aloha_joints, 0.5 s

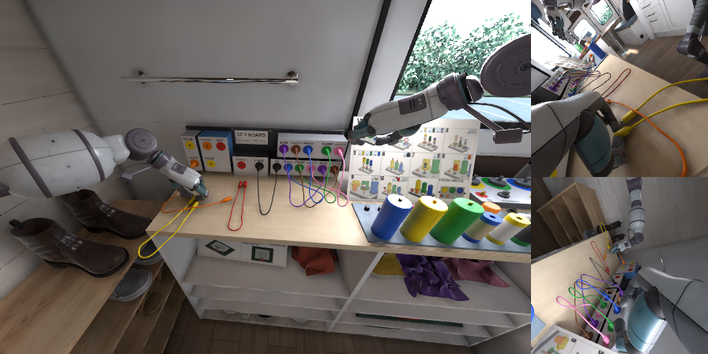R joints 147 75 -95 120 102 -49 -53, 708 -279 253, 64 -6 -77, 9 100 -1, 14, tips 24 34 133, 26 82 136, 9 54 93. L joints 122 59 -94 93 121 -60 -79, 763 263 1, 20 -4 -98, 16 99 -1, 0, tips 24 -44 132, 27 -73 134, 9 -55 79. Torso joints 289. Base. Head 0 35. Camera 263 0 455, 81 0 -58, 0 -100 0
[2.135, 1.023, -1.643, 1.623, 2.117, -1.046, -1.385, 0.00, 0.024, -0.044, 0.132, 0.027, -0.073, 0.134, 0.009, -0.055, 0.079, 2.561, 1.313, -1.657, 2.088, 1.772, -0.856, -0.934, 0.11, 0.024, 0.034, 0.133, 0.026, 0.082, 0.136, 0.009, 0.054, 0.093, 0.289, 0.000, 0.000, 0.000, -0.002, 0.619]

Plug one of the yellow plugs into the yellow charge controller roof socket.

[2.147, 0.914, -1.651, 1.502, 2.134, -1.054, -1.396, 0.00, 0.025, -0.047, 0.131, 0.028, -0.068, 0.132, 0.009, -0.056, 0.078, 2.562, 1.313, -1.656, 2.087, 1.773, -0.857, -0.934, 0.12, 0.024, 0.033, 0.133, 0.026, 0.082, 0.136, 0.009, 0.054, 0.093, 0.288, 0.000, 0.000, 0.000, -0.001, 0.620]
